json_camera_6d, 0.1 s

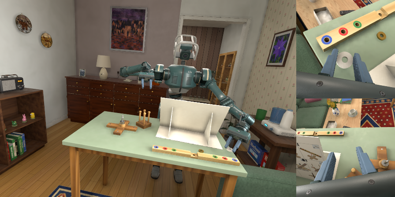R -9 -83 1040, 4 81 -58, -99 -5 -14, 44. L 467 282 842, -63 73 -26, -60 -24 76, 32. Base. Camera 1264, 9 -97 -24
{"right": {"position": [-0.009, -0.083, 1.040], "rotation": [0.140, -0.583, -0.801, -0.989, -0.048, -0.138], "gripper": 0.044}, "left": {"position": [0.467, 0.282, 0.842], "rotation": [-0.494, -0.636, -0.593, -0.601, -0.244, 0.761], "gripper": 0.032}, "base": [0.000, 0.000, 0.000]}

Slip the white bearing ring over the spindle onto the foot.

{"right": {"position": [-0.009, -0.083, 1.040], "rotation": [0.140, -0.582, -0.801, -0.989, -0.048, -0.138], "gripper": 0.044}, "left": {"position": [0.493, 0.236, 0.840], "rotation": [-0.491, -0.634, -0.598, -0.606, -0.244, 0.757], "gripper": 0.000}, "base": [0.000, 0.000, 0.000]}
